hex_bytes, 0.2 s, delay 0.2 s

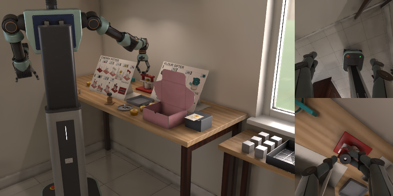R -45 645 2548, 0 100 -1, 98 0 -19, 30, tips 0 -25 145, 12 23 146, -12 23 146. L -901 637 2328, 0 100 0, 95 0 31, 126, tips 0 75 145, 12 -74 147, -12 -74 147. Base. Camera 796, 0 32 95, 100 1 0

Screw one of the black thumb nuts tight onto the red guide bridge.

7F680B80080780D27DC26800800800800800800800800800800800800800800800000800800800800800800800800800800800800
